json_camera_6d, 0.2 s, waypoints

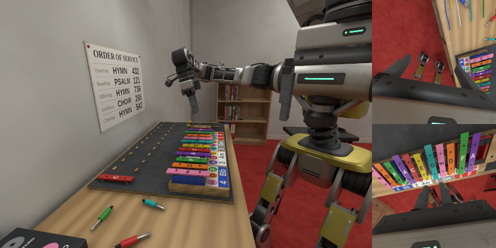R 39 -59 681, 28 93 24, 18 -29 94, 27. L 208 -8 235, 3 96 29, -74 -17 65, 110. Base. Camera 351, -3 -96 -29
{"right": {"position": [0.039, -0.059, 0.681], "rotation": [-0.944, 0.222, 0.245, 0.175, -0.294, 0.940], "gripper": 0.027}, "left": {"position": [0.208, -0.008, 0.235], "rotation": [-0.670, 0.234, -0.705, -0.742, -0.175, 0.647], "gripper": 0.110}, "base": [0.000, 0.000, 0.000]}

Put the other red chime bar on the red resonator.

{"right": {"position": [0.039, -0.059, 0.682], "rotation": [-0.944, 0.222, 0.245, 0.175, -0.292, 0.940], "gripper": 0.027}, "left": {"position": [0.208, -0.007, 0.235], "rotation": [-0.670, 0.234, -0.704, -0.742, -0.173, 0.648], "gripper": 0.110}, "base": [0.000, 0.000, -0.002]}
